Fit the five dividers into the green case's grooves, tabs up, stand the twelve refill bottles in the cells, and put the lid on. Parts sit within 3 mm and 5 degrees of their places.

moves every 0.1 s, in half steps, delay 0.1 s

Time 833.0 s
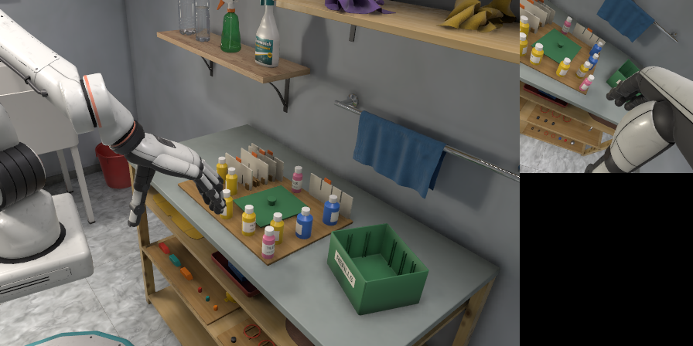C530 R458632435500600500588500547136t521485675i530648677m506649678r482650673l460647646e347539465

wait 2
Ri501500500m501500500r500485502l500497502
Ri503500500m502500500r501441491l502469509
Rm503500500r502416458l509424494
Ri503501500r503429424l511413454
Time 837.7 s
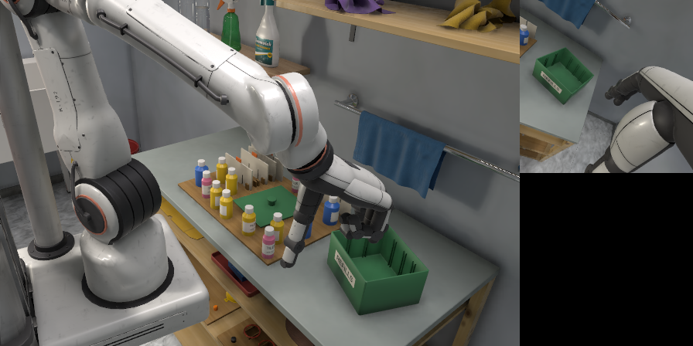C530 R532616389500600500588500547136t521484675i534649677m509649678r486557594l469555585e420523420

R524508517t500505501i500492501m500495500
R552518535500498500500t500510501i500486501m500489500
R572526548t500512501i500486500m500488500
R582530555503498496500t500513500i500489500m500488500
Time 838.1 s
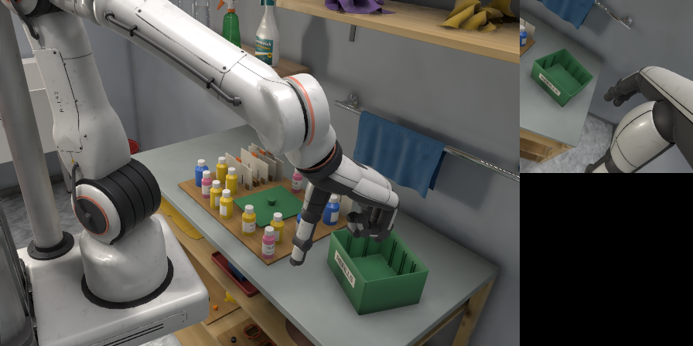C530 R537617393499600500588501547131t521489676i534640678m509644678r486557594l469555585e423522416

R582532563503496494500t500512500i500488500m500488500
R580530567t500513500i500487500m500488500
R575528574501498494500t500513500i500488500m500488500
R570528580503498494500t500512500i500488500m500488500
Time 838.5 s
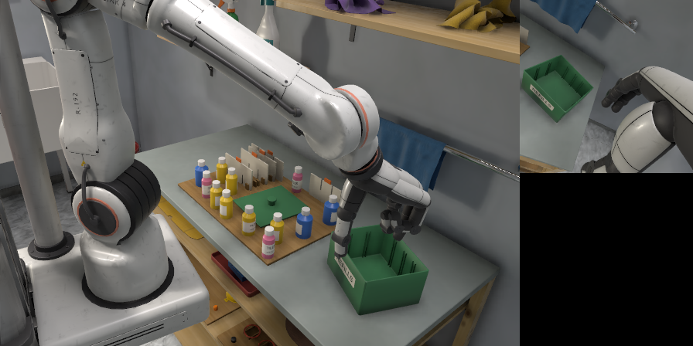C530 R556625407499600500587501550095t522507677i534622678m509626678r486557594l469555585e440519407

R564528583503498494500t500511500i500488500m500488500
R557526586503498494500t500510500i500488500m500488500
R552524594503496494500t500510500i500488500m500488500
R546522595t500509500i500488500m500488500
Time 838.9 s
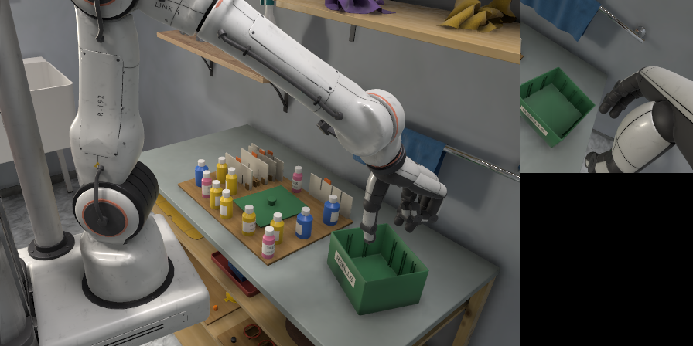C530 R569631423500600500586500551069t522520677i534609678m509613678r486557594l469555585e451520407

R541522600503498494500t500509500i500488500m500488500
R537522604t500509500i500488500m500488500
R531520603503498494500t500510500i500488500m500488500
R525520604t500510500i500494500m500488500
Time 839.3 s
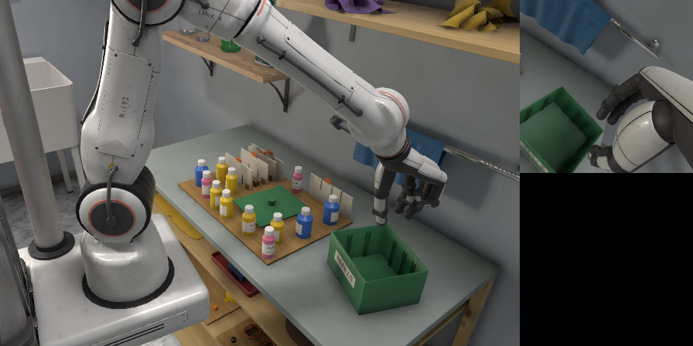C530 R579637447501600501585499553040t521533677i534591678m509596678r486557594l469555585e465523412

R516520605504498497500t500511500i500494500m500495500
R510520608504498497500t500511500m500494500
R502518609503498496500t500501499m500498499
R492518608503496496500t500505498i499495498m500493498r500501497l501500498
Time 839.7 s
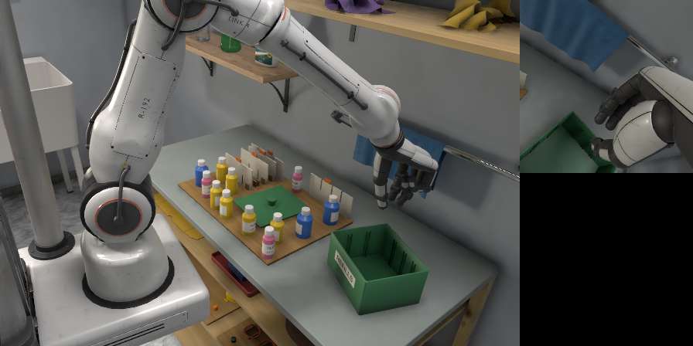C530 R583642469502600501584498554018t522546677i534584678m509586678r486557594l469555585e473526419

R484518609t500503500i499500500m500499500r500501500l501500500
R480518608t500506499i499498499m500498499r500500499l501500499
R476516608503498496500t501510498i499496499m500497499r500501497l500501497
R472516605t500499501i501501501m500501501r500500501l500500501
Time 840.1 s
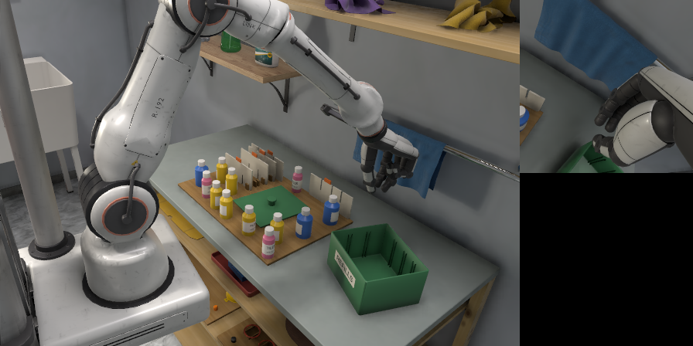C530 R580647492503600501583497555011t522550676i533582677m509583677r486557593l470556584e476529428

R470516605504498499500t500500501i501501500m500500501r500500501l500500501
R470516605504496499500t500505499i500499499m500497499r500500499l501500499
R466518602t500499500i500502500m500501500r500500501l500500501
R460518602502498498500t499497501
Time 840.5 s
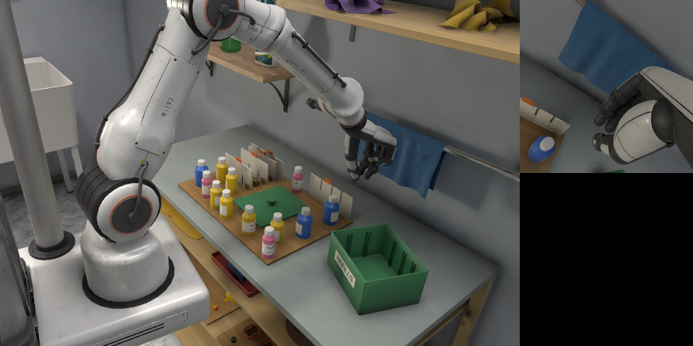C530 R574651515504600502582496557005t522554675i533580677m509580677r486557592l470556583e478534438

R457516599
R451516596502498498500
R448516590l501500500
R444516587504498499500
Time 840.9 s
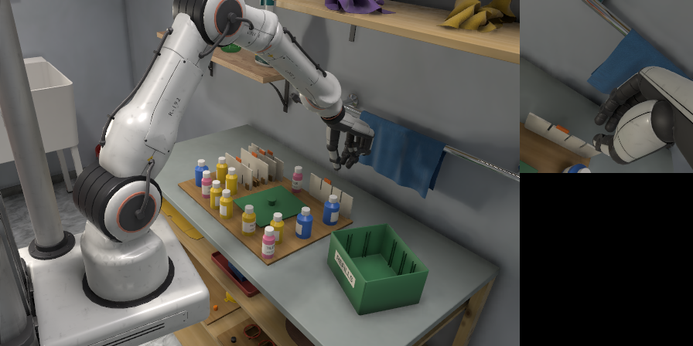C530 R565655537504600502582495558013t521549677i533584678m509583678r486557594l469556585e477539449

R438516585
R435514582502496498500
R431514582
R433514578
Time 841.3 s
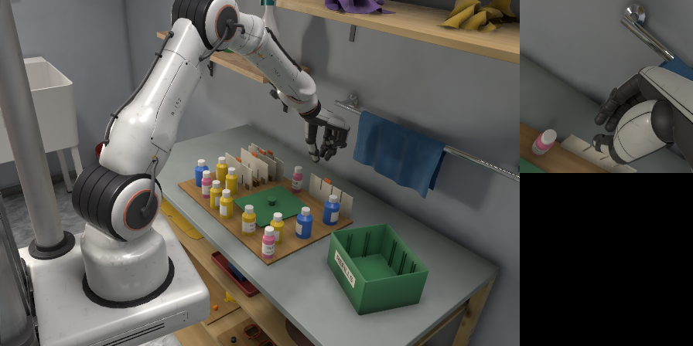C530 R552659556505600504581494559013t521549677i533584678m509583678r486557594l470556585e474543458

R429514577502498500500
R425514577
R424514573502498498500
R424514571502498498500
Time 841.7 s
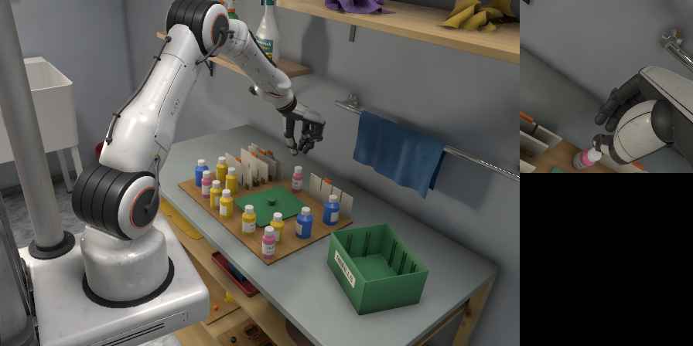C530 R536662574505600504580493559013t521549677i533584678m509583678r486557594l470556585e468549468

R422512568
R423512565502498500500
R437510550
R455506532
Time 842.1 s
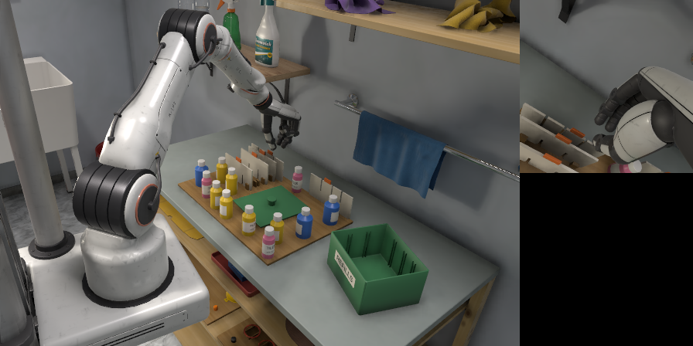C530 R521665587506600504580493560013t521549677i533584678m509583678r486557594l470556585e463554474

R478500515502498500500
R492498503
hold
hold
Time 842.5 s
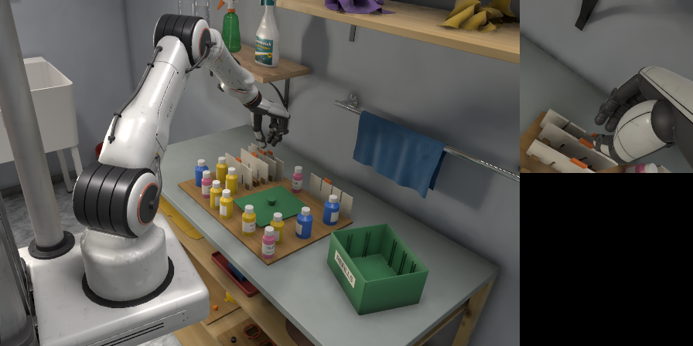C530 R515666592506600505579492561013t521549677i533584678m509583678r486557594l470556585e461557477

hold
hold
R499496496
hold
R499496496
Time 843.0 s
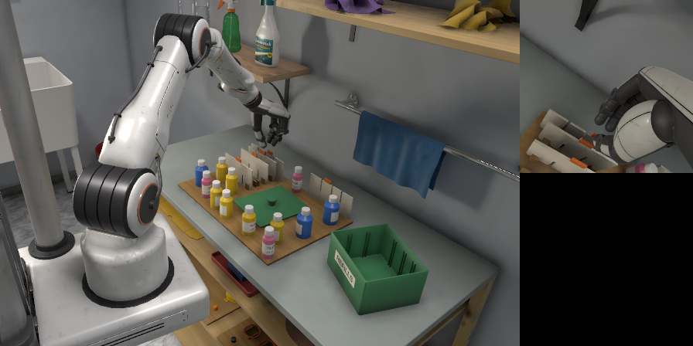C530 R515666592506600505579492561013t521549677i533584678m509583678r486557594l470556585e461556477

hold
hold
R515504496500502498500
R529510494498504498500
R523522493
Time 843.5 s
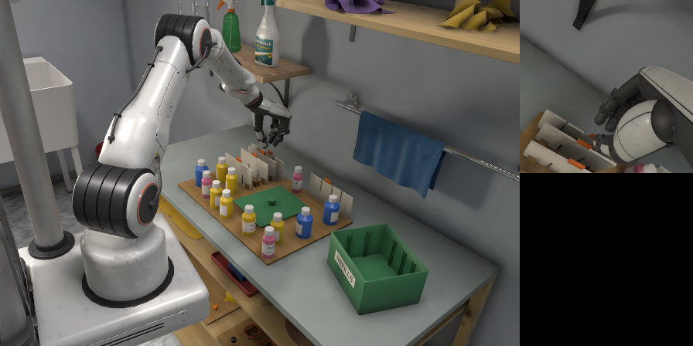C530 R518667591507600505580492560013t521549677i533584678m509583678r486557594l470556585e461557477

R506524497
R500524498
R500514500
R502510500
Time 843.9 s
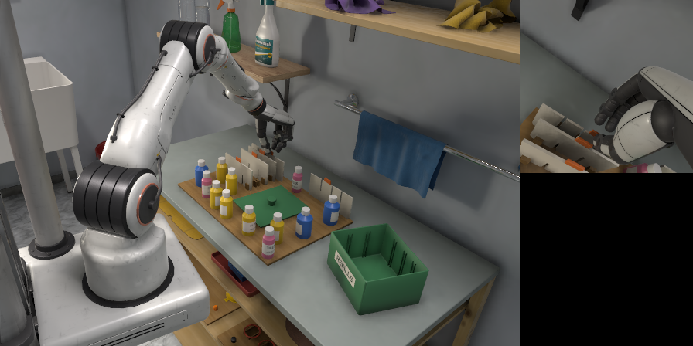C530 R520673591507600504580492560013t521549677i533584678m509583678r486557594l470556585e463560479

R500508498
hold
R500498498
hold
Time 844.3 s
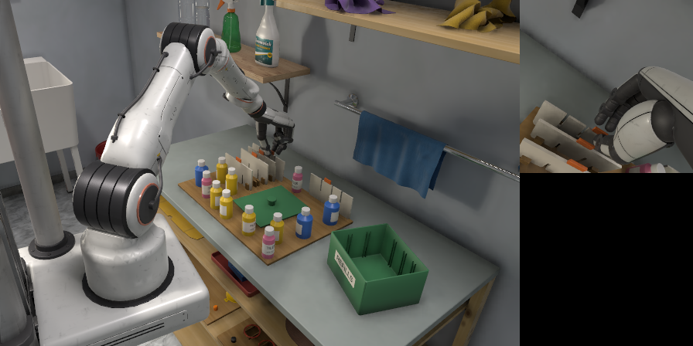C530 R520674591507600504580492560013t521549677i533584678m509583678r486557594l470556585e463561479

hold
R497498496t500503500i500498500m500498500
R495498493t500506500i500496500m500496500
R495498495i500496500m500496500
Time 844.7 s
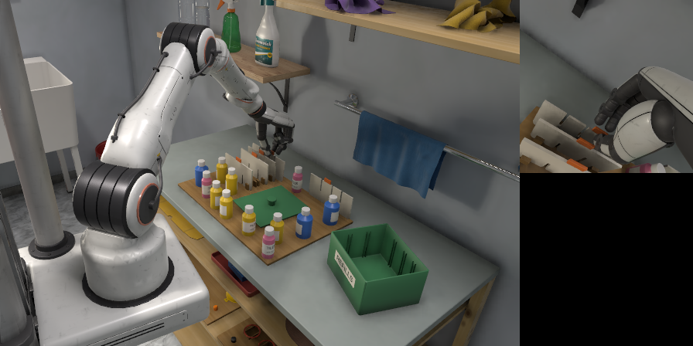C530 R520674591507600504580492560011t521550677i533583678m509583678r486557594l470556585e463561479

Rt500505500i500496500m500496500
Rt500505500i500495500m500496500
Rt500505500m500496500
Rt500501499i500499500m501500500
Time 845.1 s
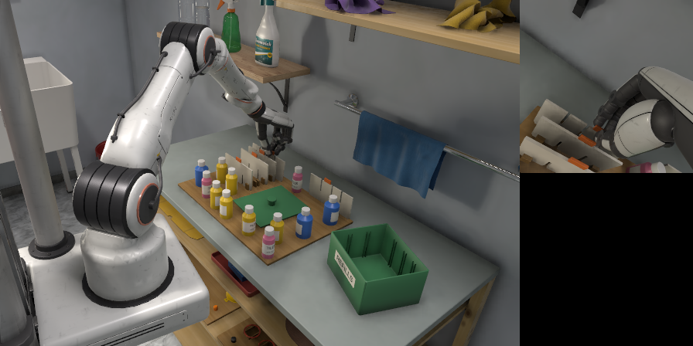C530 R519674591507600504580492560001t521555677i534578678m509578678r486557594l470556585e463561479

Rt501508497i499497498m500497498r500500498l500500498
R498494498t502515494i498494497m500494496r500500496l500500496
R498484498t502520493i498492497m499492496r500500496l501500496
R500462498r500500496l501501496
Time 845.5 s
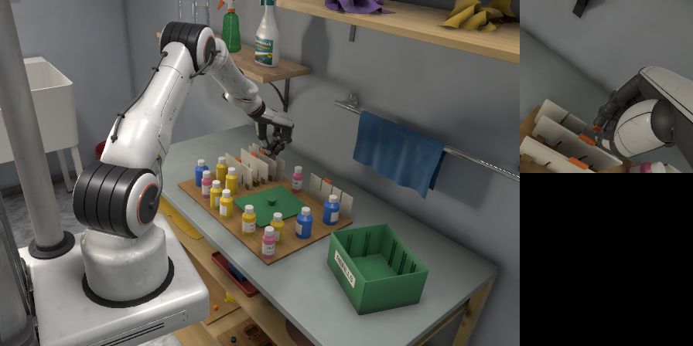C530 R519673591507600504580492560000t521557676i533577678m509577677r486557590l470556581e463560479

R500442498502502500500t502518494r500500496l501501496
R496424497502504498500t502517494r500500496
R493422493500508498500i498492497r500501496l500501497
R494428485500518498500r500501496l500501497
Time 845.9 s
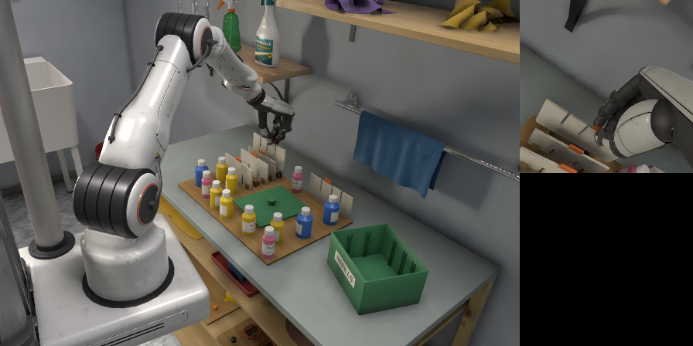C530 R519661591508600505581491558000t521557676i533578678m509577677r486557586l470557578e462556476

R497440475500528500500
R500450468500532500500r499501496l500501497
R502456466498534500500
R500458466498536502500
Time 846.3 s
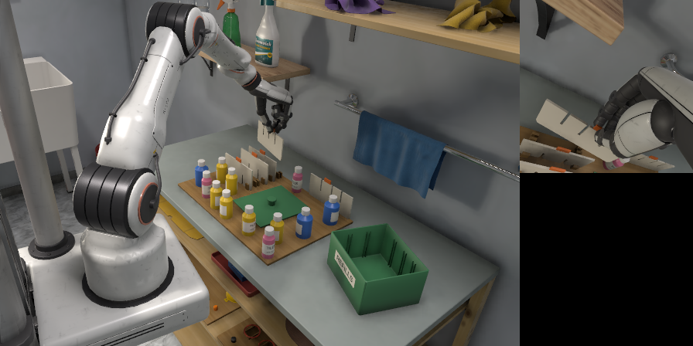C530 R519648585509600504592490537000t521557676i533578678m509577677r486558581l469558574e458550472

R500460466498536500500r500502498l500501498
R503464462498536500500
R505466462498534500500
R509472459498536500500
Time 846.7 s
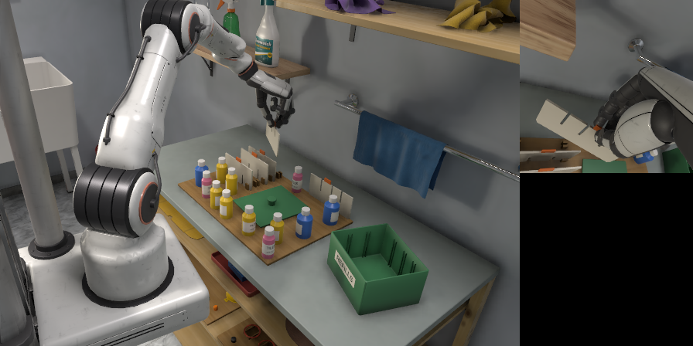C530 R520640577509600502599491511000t521557676i533578678m509577677r486560579l469559572e456548471

R512480453498536500500
R519488448498538502500
R524494443498538502500
R526500439496538499500
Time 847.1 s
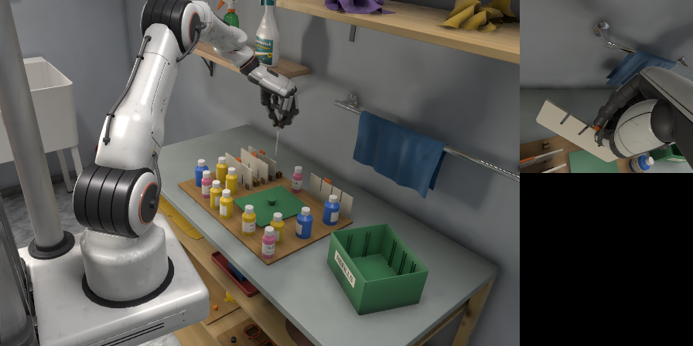C530 R523638567509600500598492484000t521557676i533578678m509577677r486560579l469559572e457548471

R526502439496538499500
R526502439498538500500
R526504437498540500500
R526504437498540500500
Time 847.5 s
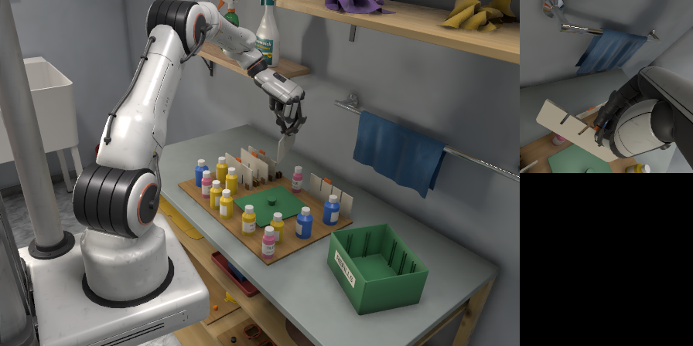C530 R528638556508600498591491460000t521557676i533578678m509577677r486560579l469559572e459549471

R526504439498540502500
R528502439498540502500
R528502437498540500500
R528504437498538500500
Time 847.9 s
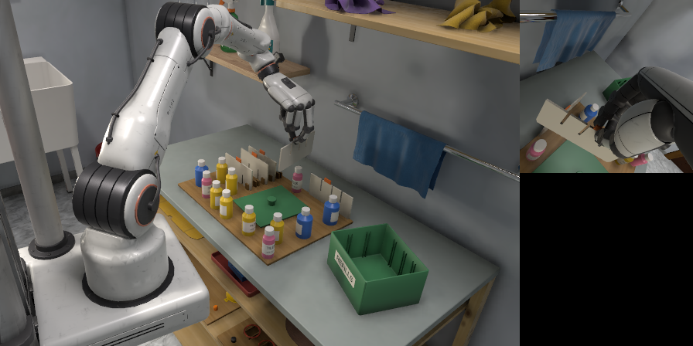C530 R535639541507600495573492432000t521557676i533578678m509577677r486560579l469559572e465550470

R526504437498538500500
R526502439498538500500
R526502439498540502500
R526502437498540502500
